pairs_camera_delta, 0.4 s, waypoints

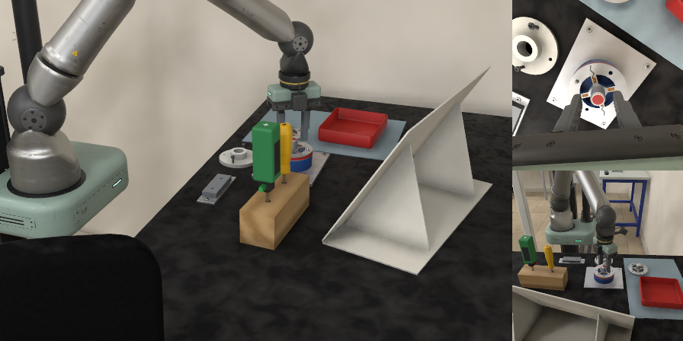R 83 -79 1625, 0 90 43, 96 -12 26, 43. Camera 1441, 0 -90 -44

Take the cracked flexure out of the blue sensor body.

position x=+0 y=+16 z=+8 rotation rx=+0.0 ry=+0.0 rz=-0.1
